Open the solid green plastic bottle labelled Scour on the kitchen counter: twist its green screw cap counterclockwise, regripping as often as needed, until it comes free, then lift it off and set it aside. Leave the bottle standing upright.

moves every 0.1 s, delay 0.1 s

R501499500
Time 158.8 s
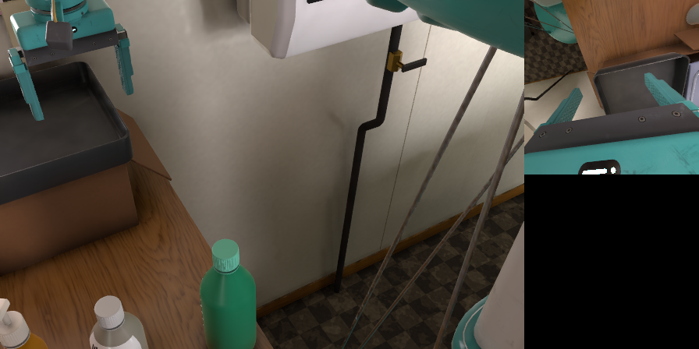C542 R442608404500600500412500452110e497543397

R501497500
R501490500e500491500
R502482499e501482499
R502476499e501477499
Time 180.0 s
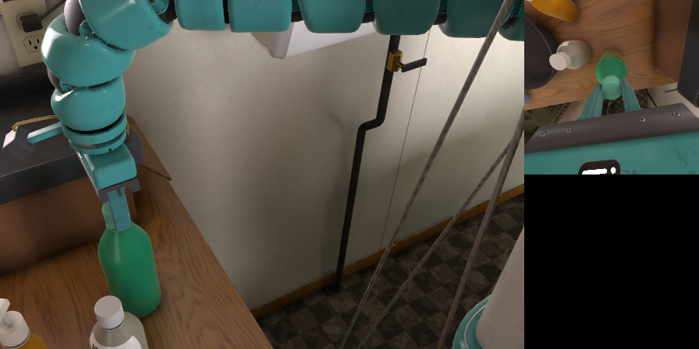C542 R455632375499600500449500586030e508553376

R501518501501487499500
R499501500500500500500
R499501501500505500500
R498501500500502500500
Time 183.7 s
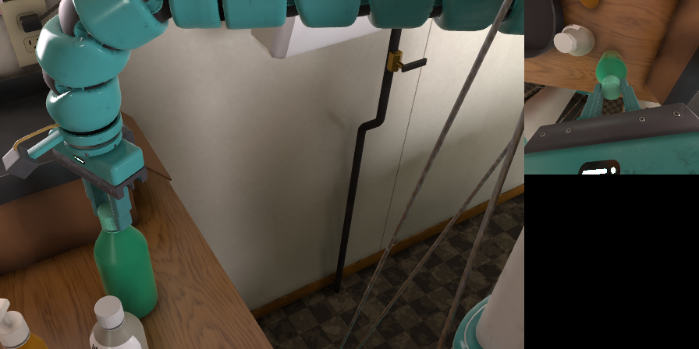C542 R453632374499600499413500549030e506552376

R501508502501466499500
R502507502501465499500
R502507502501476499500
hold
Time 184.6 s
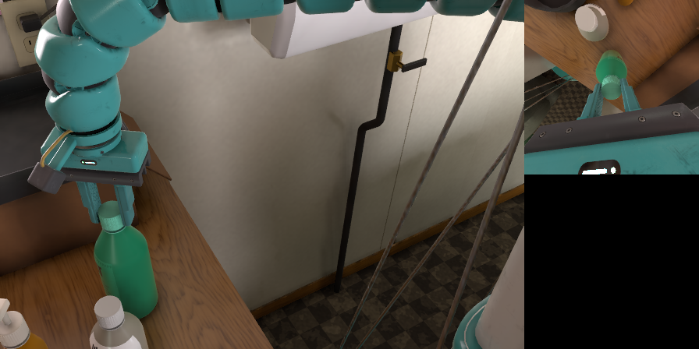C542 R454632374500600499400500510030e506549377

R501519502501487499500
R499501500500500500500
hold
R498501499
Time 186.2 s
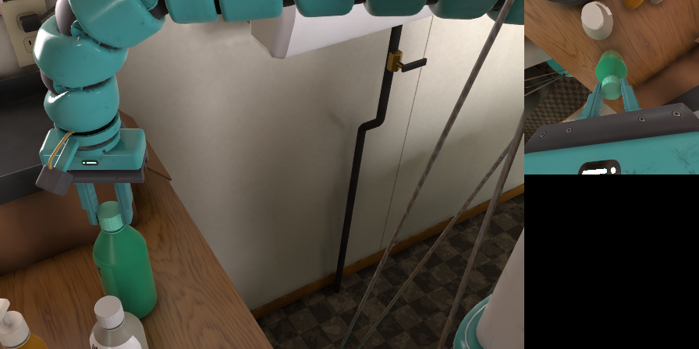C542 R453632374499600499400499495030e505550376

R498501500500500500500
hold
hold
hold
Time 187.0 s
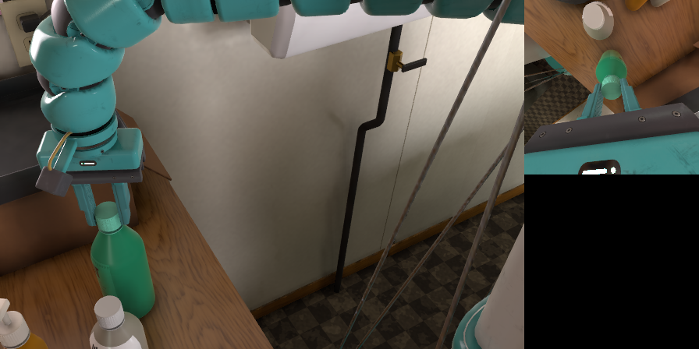C542 R452632374500600499400500495030e505550376

R501508501
R500509501500498500500
R501511501500496500500
R501515501501491500500
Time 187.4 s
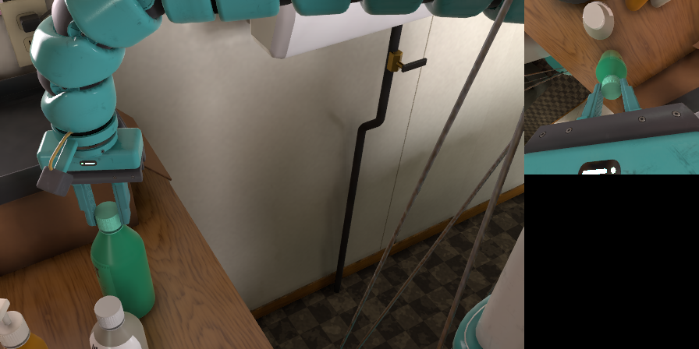C542 R452632374499600499400499493030e505549377

R501519501501487499500
R501520501501484499500
R498501500500503500500
hold
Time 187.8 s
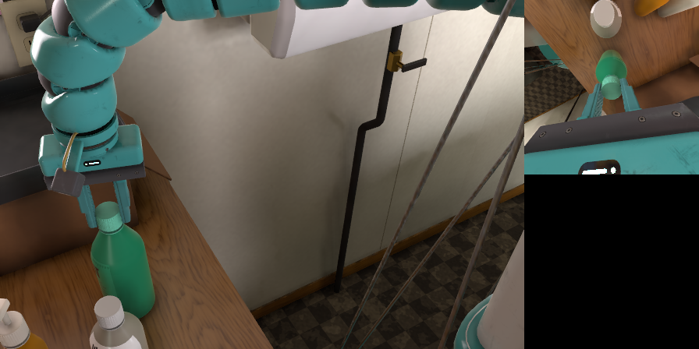C542 R452632374500600499402499483030e504549377

hold
hold
hold
R500499501e501504499
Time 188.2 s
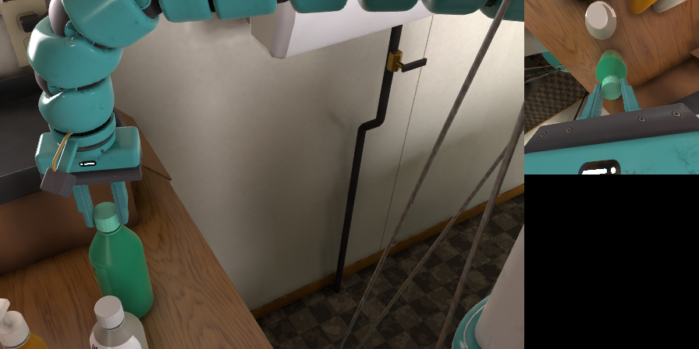C542 R452632374499600499401499487030e504549377

R502497502501500500500
R508497504
R514497507
R512498505
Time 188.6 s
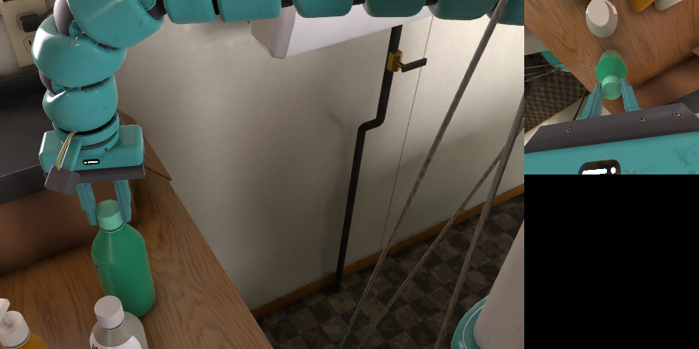C542 R454632375499600500401499487030e508549376

R505499502
R500502501
R500504501
R500506501e504518497
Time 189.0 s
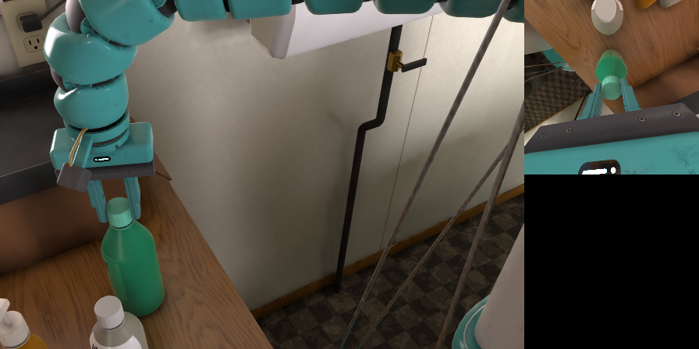C542 R456632376500600500401500487030e508549377

R500507500
R500508500501499500500
R500508500501497500500
R500508501500496500500
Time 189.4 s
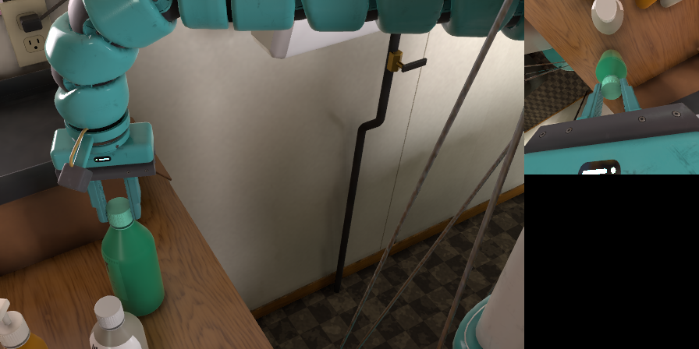C542 R456632376499600500401499485030e509553376

R500509501500494500500
R500509500501492500500
R500509500501490500500
R500509500500486500500
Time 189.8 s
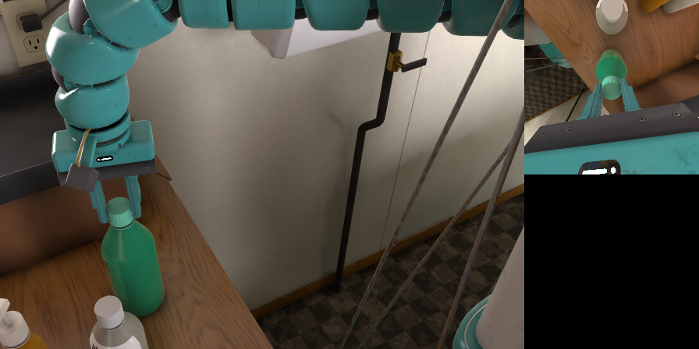C542 R456632376499600500403499475030e509552376

R500509500500482500500
R500509500501477500500
R500509500501472500500
R500508501501467500500
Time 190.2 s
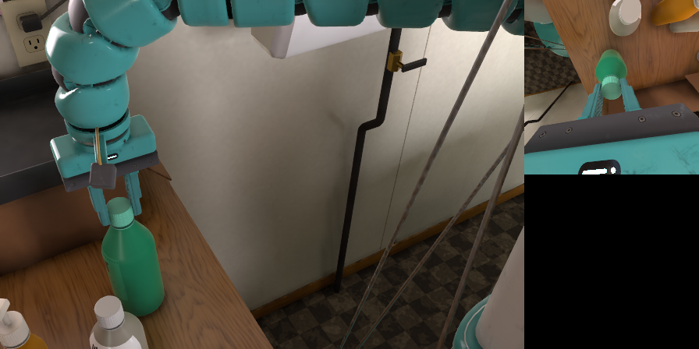C542 R456632376499600500417499445030e508551376

R500507501501465500500
R500507501501476500500
hold
hold
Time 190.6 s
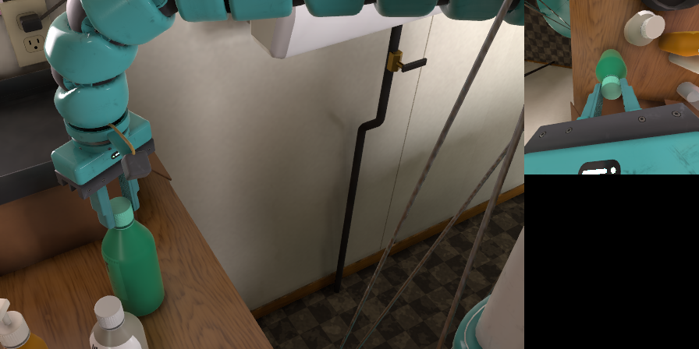C542 R455632376500600500439499421030e508550376

hold
R500507501501475500500
R500507501501450500500
R500506501501440500500
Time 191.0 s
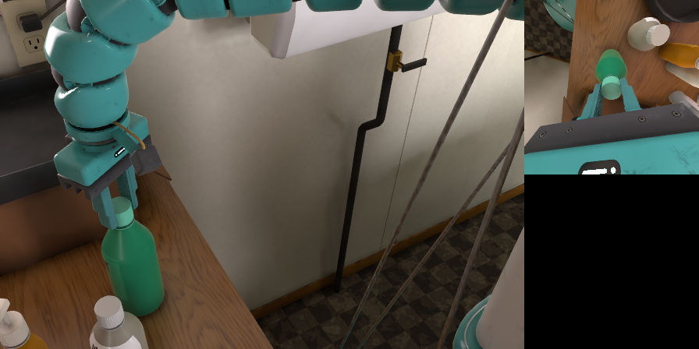C542 R455632376499600499470499405030e507547377

R500505501501440500500e492487507
R500505501501442500500e496493504
R501505501501445500500e500501500
R500505501501446500500e500503499
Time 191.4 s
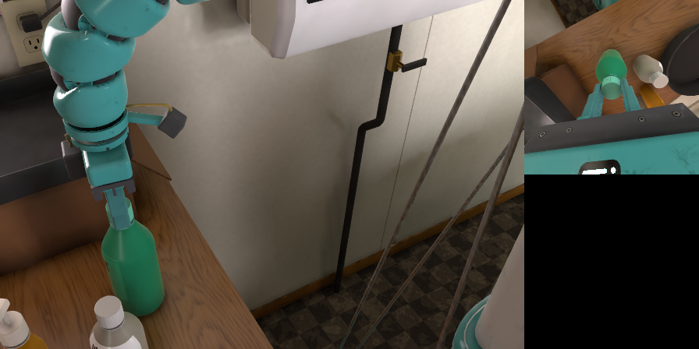C542 R456632375500600499552499415030e505542379

R500505501501447500500e498502500
R500505502501447501500e501504499
R500505502501447501500e504506497
R500505502501447501500e500502500
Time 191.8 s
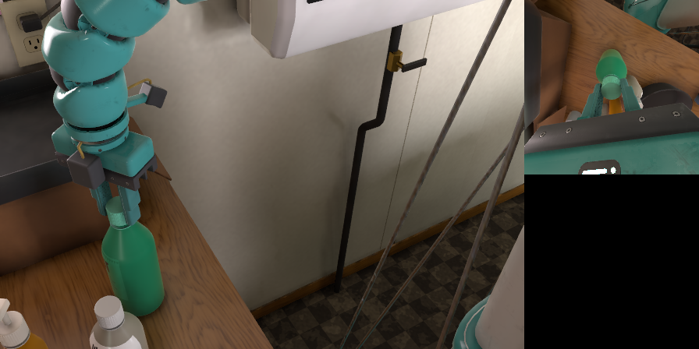C542 R456632375500600500597500476030e505543379

R500505502501447501500e498501501
R499505502501447501500e501503499
R499505502501447501500e502503499
R499505502500447501500e500503501
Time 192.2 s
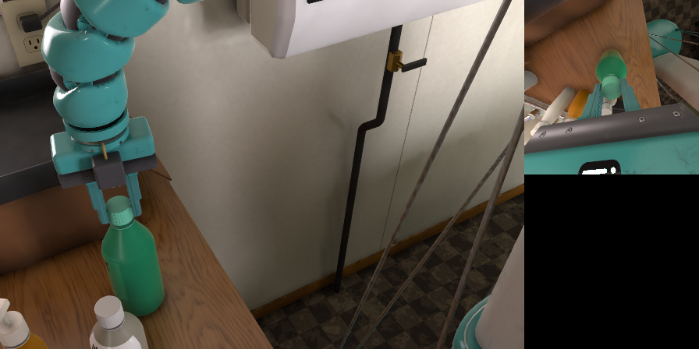C542 R456632375500600500586500551030e505542379

R499505502500445501500e495496506
R499505501500442501500e497495505
R499503501500453501500e499499502
R499500501500476501500
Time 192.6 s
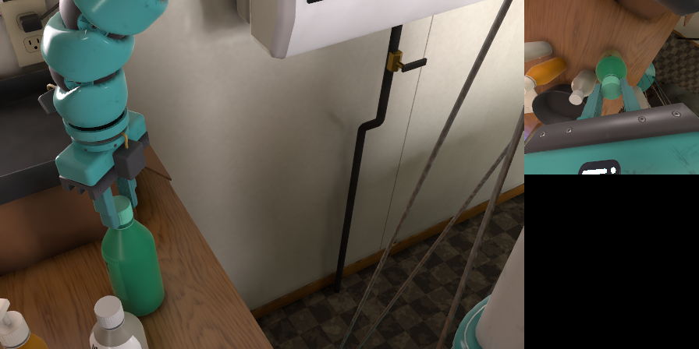C542 R456631376500600500527500596030e504540380

R500496501e504499499
R501492500e505499497
R502492500e504499497
Re502500498
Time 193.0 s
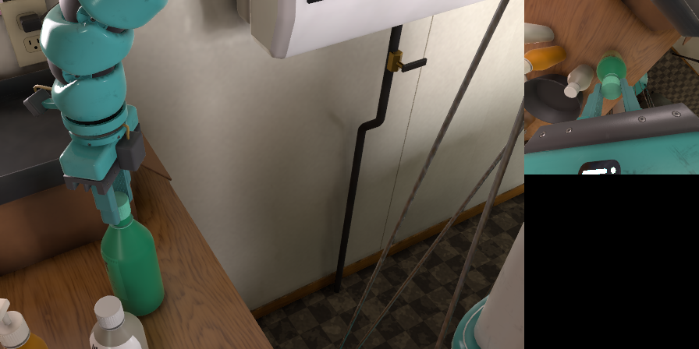C542 R456629376500600500521500598030e505539380

R500498501
hold
hold
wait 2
R500500500
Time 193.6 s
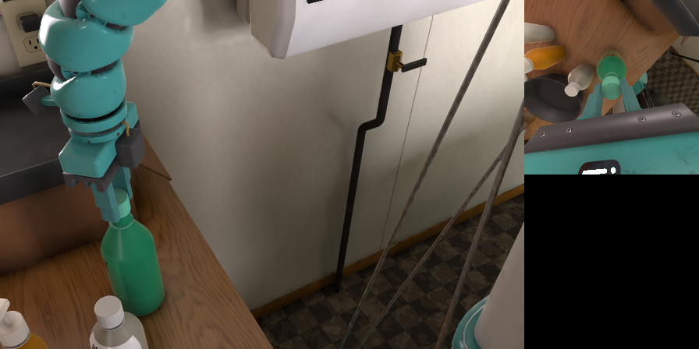C542 R455629376500600500521500598030e505539380

hold
hold
hold
R501490501500505500500e506502495
R501479501500510500500e510503491
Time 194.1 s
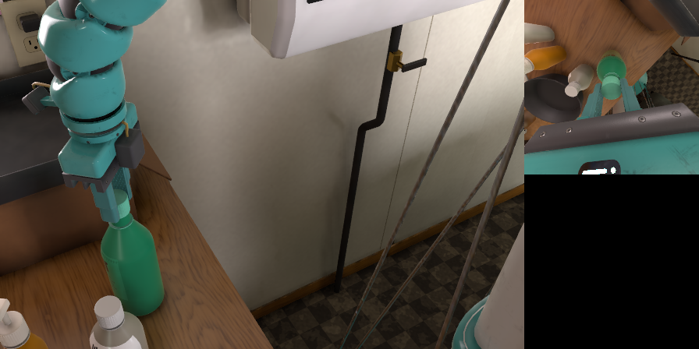C542 R455627376500600500524500597030e506540379

R503478503501518498500e507504492
R506483507503525495500
R513495522506533490500
R519506535507539486500
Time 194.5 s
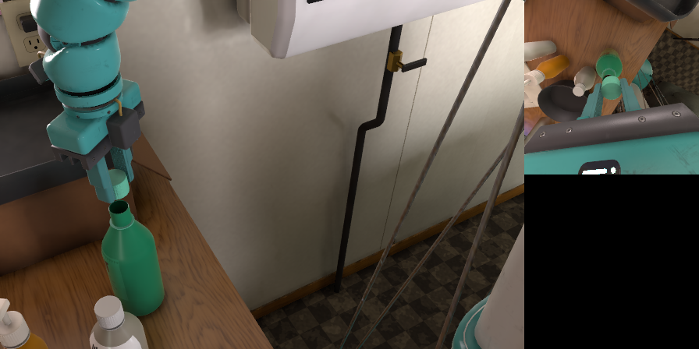C542 R457620379504600502550496586030e507542378

R523521540508544487500e487519522
R526536540509546489500
R524547531509542494500
R517552521508536500500
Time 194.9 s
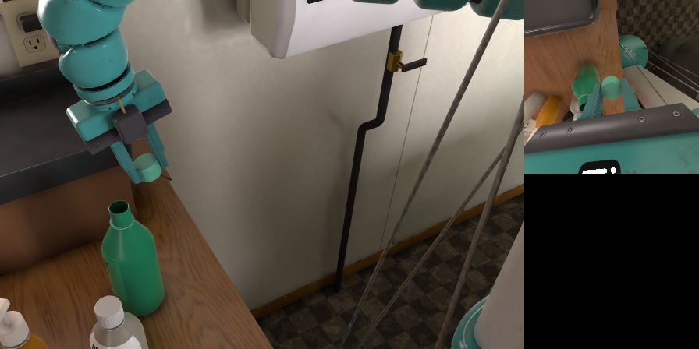C542 R466632395524597504590476537030e503553387

R511555512506527505500
R505555505503519509500
R501553501501511512500
R498551500499506514500
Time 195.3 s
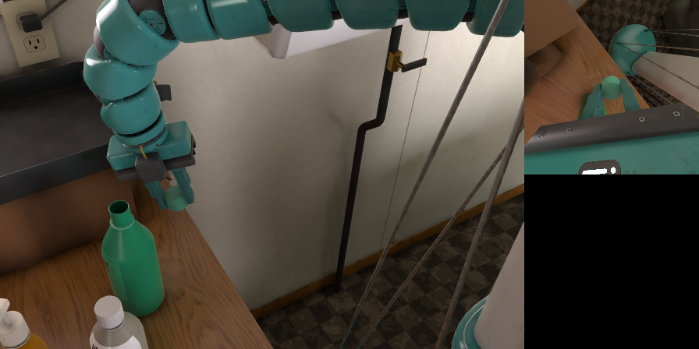C542 R470656399519598503598481501030e505565390

R497544500498502514500
R498537499498500511500e499507510
R498525498499499508500e496502508
R499514498499499505500
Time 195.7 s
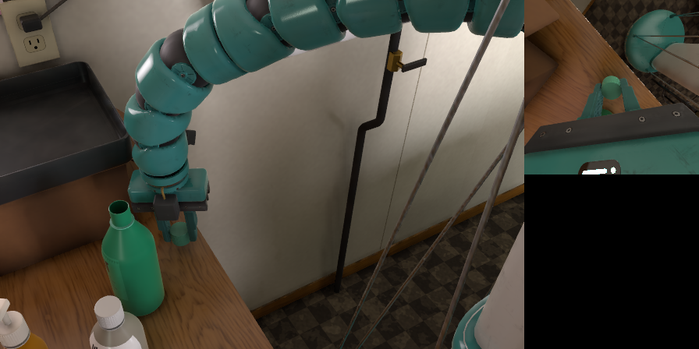C542 R469674400504600501600496497030e505570394

R500505499499499503500
hold
R500500499
hold
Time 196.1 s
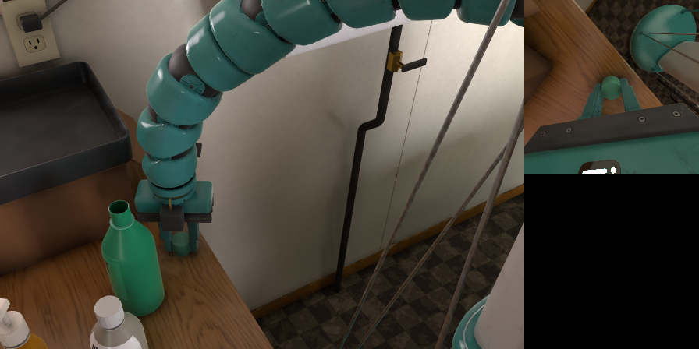C542 R469677399500600500600500498030e505570394

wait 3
R500500499
hold
hold
R501500499500500500520
hold
hold
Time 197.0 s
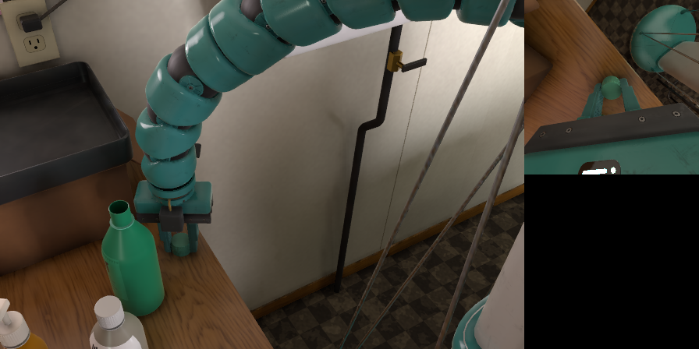C542 R469677399500600500600500498030e505570394

hold
hold
hold
R500498500
R501488500500500498500
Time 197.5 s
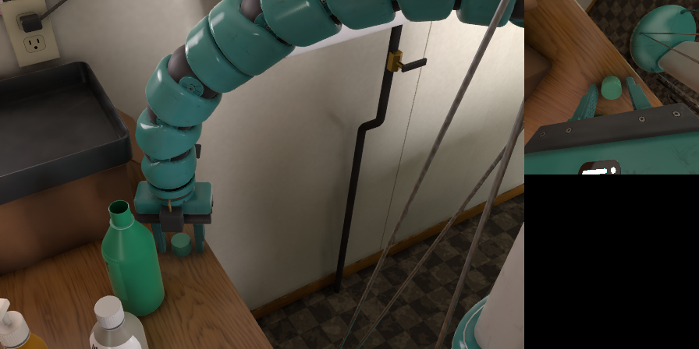C542 R469677399500600500600500498050e505570394

R502475500501500495500
R503461500502499491500
R504452500502498487500
R502446498502498487500
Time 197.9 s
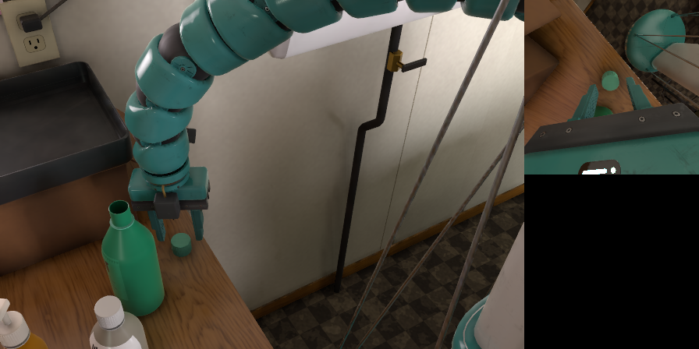C542 R470664399509600502600491499050e504561393

R499444496502498488504
R496444493505497492500
R492447490508497496506e498482476
R487451482512497501500
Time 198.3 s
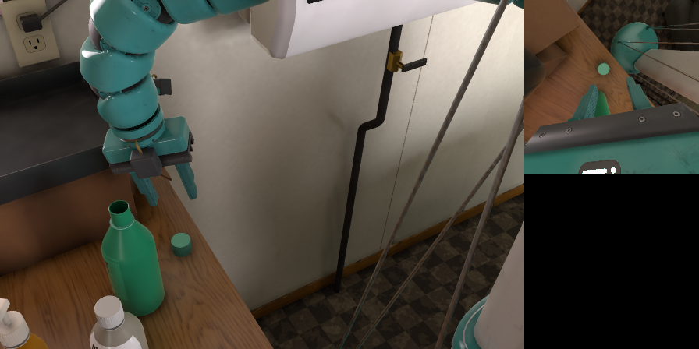C542 R468641397522597507598478502050e502549387

R483456476515497505508
R480465468516497508500
R480475465516498509500
R484487467514498512500
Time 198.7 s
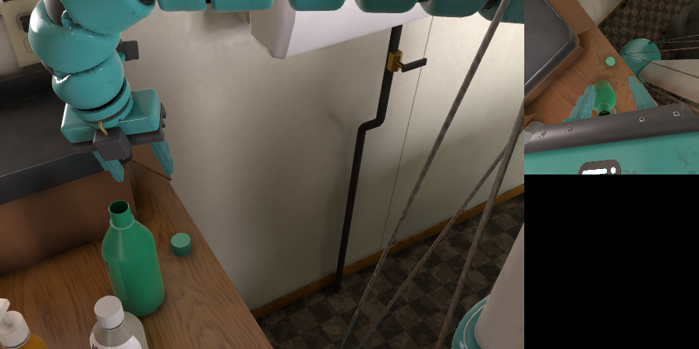C542 R460623386513595527599486501058e505550369

R489498473512497513500
R495501483508498509500
Re503482489
Re499475496
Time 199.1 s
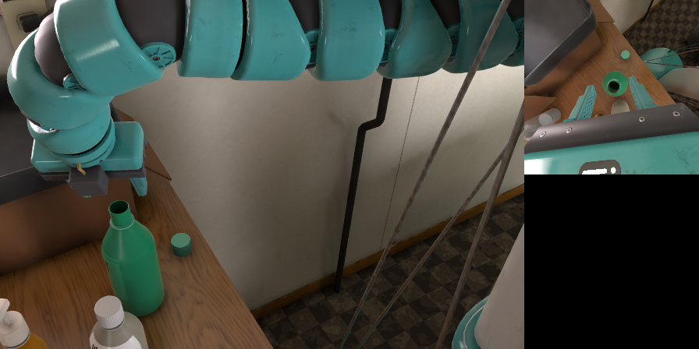C542 R455622376499591541600500503058e510557359

Re499474498
Re499474497
Re498473497
R502499500e499473497
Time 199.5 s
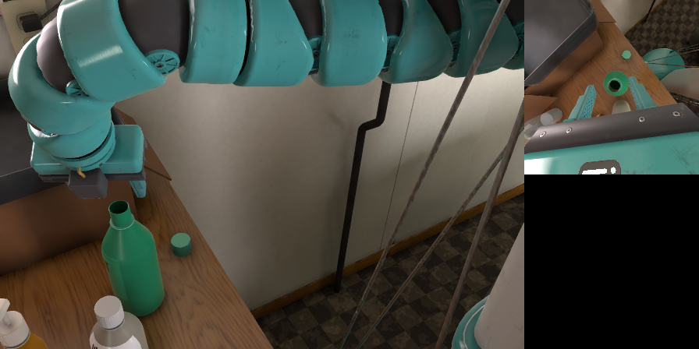C542 R455622377499591541600500503058e510557359

R502499501
hold
R501499500
hold
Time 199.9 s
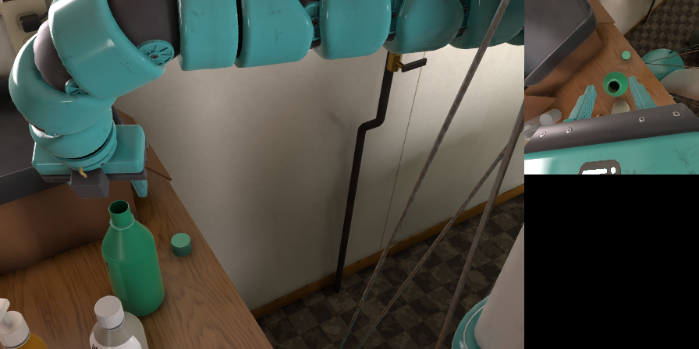C542 R456622377499591541600500503058e509551359

hold
R501509500500499500496
R501518500500500500488
R501521500
